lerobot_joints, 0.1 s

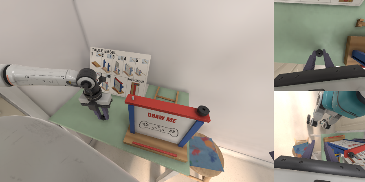R joints 92 65 -75 109 -60 100 -132, 360 -240 257, -21 34 -92, 1 94 35, 42. L joints 81 84 -99 130 -103 77 71, 313 344 54, 0 0 -100, 39 -92 0, 30. Torso joints 332. Base. Camera 141 40 544, 62 35 -70, 49 -87 0
{"right_j1.pos": 92.3, "right_j2.pos": 65.5, "right_j3.pos": -74.6, "right_j4.pos": 108.8, "right_j5.pos": -59.7, "right_j6.pos": 100.0, "right_j7.pos": -131.6, "right_grip.pos": 33, "left_j1.pos": 81.1, "left_j2.pos": 83.8, "left_j3.pos": -99.3, "left_j4.pos": 130.0, "left_j5.pos": -102.7, "left_j6.pos": 76.6, "left_j7.pos": 70.9, "left_grip.pos": 24, "t1.pos": 332.0, "forward.pos": 0.0, "left.pos": 0.0, "turn_left.pos": 0.0}

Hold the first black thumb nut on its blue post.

{"right_j1.pos": 94.5, "right_j2.pos": 59.0, "right_j3.pos": -74.0, "right_j4.pos": 108.3, "right_j5.pos": -60.3, "right_j6.pos": 100.9, "right_j7.pos": -132.7, "right_grip.pos": 41, "left_j1.pos": 89.2, "left_j2.pos": 82.7, "left_j3.pos": -98.1, "left_j4.pos": 131.9, "left_j5.pos": -96.0, "left_j6.pos": 83.4, "left_j7.pos": 81.1, "left_grip.pos": 16, "t1.pos": 329.8, "forward.pos": 0.0, "left.pos": 0.0, "turn_left.pos": 0.0}
